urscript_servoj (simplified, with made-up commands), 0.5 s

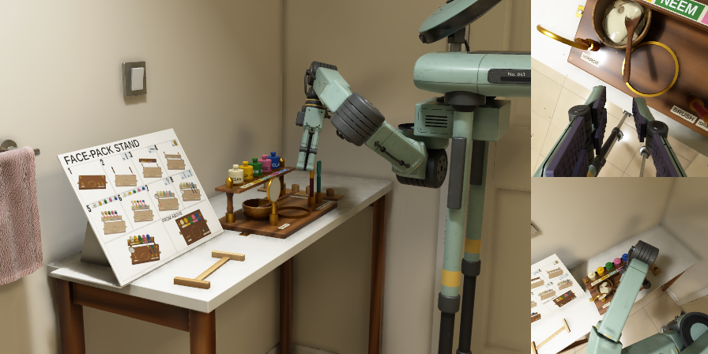R joints -83 113 55 131 63 113 102, 513 110 961, 4 33 -94, 39 -87 -29, 28. Torso joints 544. Base. Camera -208 1742 1324, 45 -87 -22, -89 -46 0
servoj([-1.4403, 1.9705, 0.9662, 2.2879, 1.0934, 1.9691, 1.7768])
rq_move(195)
set_torso([0.544])
set_base([0.000, 0.000, 0.0000])

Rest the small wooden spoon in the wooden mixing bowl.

servoj([-1.4333, 1.9803, 0.9130, 2.2754, 1.0402, 2.0092, 1.7556])
set_base([0.000, 0.000, -0.0001])
